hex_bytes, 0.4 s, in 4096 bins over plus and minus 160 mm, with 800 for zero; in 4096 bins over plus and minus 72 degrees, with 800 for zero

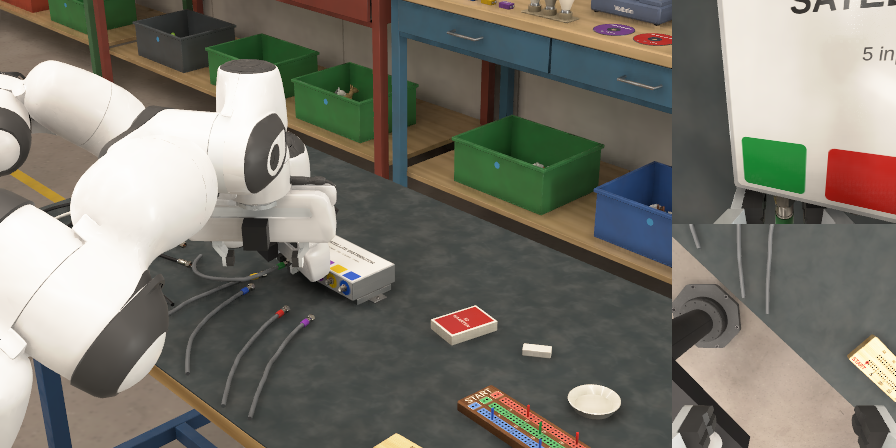R -121 699 1345, 0 99 11, 100 1 -7, 80. L -116 931 1775, -3 94 35, 62 29 -73, 21. Camera 968, -1 44 90, 100 3 0

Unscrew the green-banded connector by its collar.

7FD7FC7FF8008008010007FF8147F0863805814EAC
